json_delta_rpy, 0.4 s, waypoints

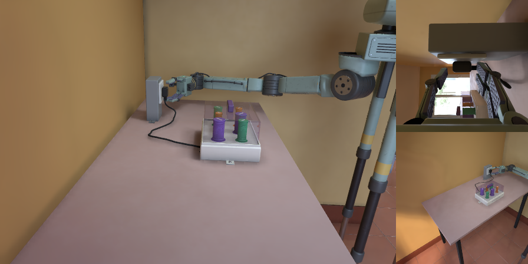R 914 60 115, 15 99 0, -2 0 -100, 62. Base. Camera 419 1182 395, 29 -89 -35, -95 -32 3

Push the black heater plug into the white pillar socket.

{"arm": {"position": {"x": -33.0, "y": -44.3, "z": 9.9}, "rotation": {"roll": 0.2, "pitch": -0.5, "yaw": 0.5}}, "base": {"forward": 0.2, "left": 0.1, "turn_left": 0.0}}
